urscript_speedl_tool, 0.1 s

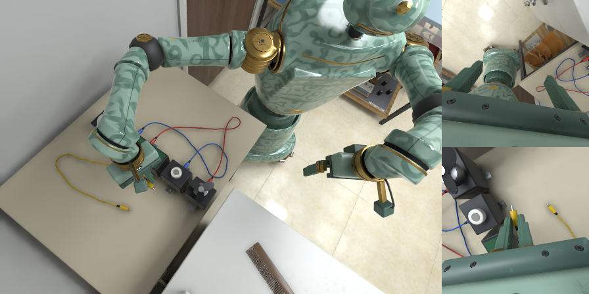R -128 650 152, 16 97 -20, -75 -1 -67, 10. L 331 533 156, -2 99 14, -100 -2 3, 110. Base. Camera 775, 10 92 37, 99 -11 0

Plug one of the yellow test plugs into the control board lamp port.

speedl(in_tool([-0.051, -0.103, -0.034, -0.22, -0.01, 0.75]), a=5) # right
rq_move(255) # right
speedl(in_tool([0.000, 0.000, 0.000, 0.00, 0.00, 0.00]), a=5) # left
rq_move(0) # left
set_base([0.000, 0.000, 0.00])
